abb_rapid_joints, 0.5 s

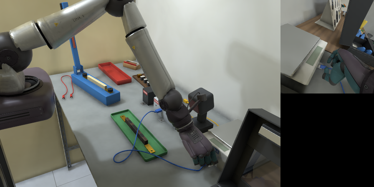R joints 3 68 -29 91 57 -3 27, 580 -283 31, 32 7 -94, 5 -100 -5, 7, tips 17 31 106, 18 63 108, 6 43 74, -10 40 66, -22 40 59. Torso joints 771. Base. Camera 127 -727 583, 38 80 -46, 90 -43 0
MoveAbsJ [3.1,68.1,-28.9,91.1,57.5,-3.2,27.4], vmax, fine, tool0;
g_MoveTo 6.7;
Set_thumb [17.5,31.5,106.1];
Set_index [17.9,62.9,107.7];
Set_middle [6.3,43.3,74.0];
Set_ring [-9.8,40.1,65.8];
Set_little [-21.8,39.9,59.0];
Set_torso [770.7];
Set_base [0.0,0.0,0.0];

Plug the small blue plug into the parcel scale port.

MoveAbsJ [11.7,67.4,-16.3,95.4,39.3,-24.0,29.2], vmax, fine, tool0;
g_MoveTo 6.6;
Set_thumb [17.5,31.2,106.1];
Set_index [18.1,62.0,107.8];
Set_middle [6.3,43.6,73.5];
Set_ring [-9.8,40.2,65.8];
Set_little [-20.8,38.9,59.8];
Set_base [0.1,-0.1,0.0];
